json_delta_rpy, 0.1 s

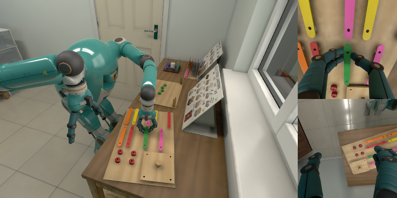R 365 -471 251, 0 0 -100, 0 100 0, 126, tips 0 -75 146, 12 74 147, -12 74 147. L 494 -205 29, 0 -1 -100, 96 27 0, 14, tips 0 16 145, 12 -15 146, -12 -15 147. Base. Camera 726 -784 666, -30 77 -57, 93 38 3

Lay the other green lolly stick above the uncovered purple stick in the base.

{"left": {"position": {"x": -1.5, "y": 9.6, "z": 15.4}, "grip": 0.00}}
